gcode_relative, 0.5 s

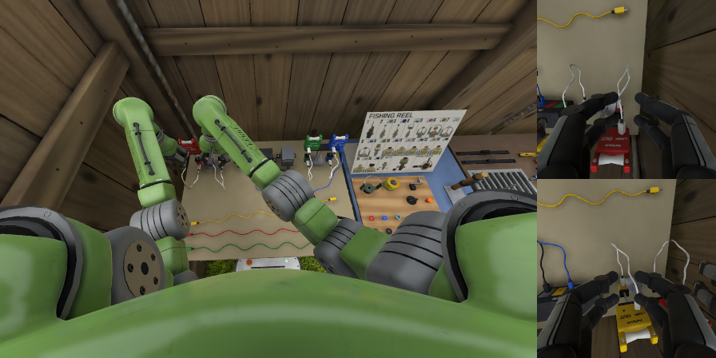R 489 193 203, 1 20 -98, 0 98 20, 22, tips 19 -19 147, 18 19 147, -18 19 147, -18 -19 147. L 483 344 204, 1 -1 -100, 1 100 -1, 22, tips 18 19 147, 18 -19 146, -18 -19 147, -18 19 147. Base. Camera 97 0 812, 44 -2 -90, -4 -100 0

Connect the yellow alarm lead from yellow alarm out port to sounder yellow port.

T1 G91 G1 X-1.1 Y0.4 Z0.7 A-0.1 B0.0 C0.0 S21.8
T2 G91 G1 X-0.9 Y0.0 Z0.7 A0.0 B-0.1 C0.0 S21.7
M100 (base) -75.5 0.9 0.0
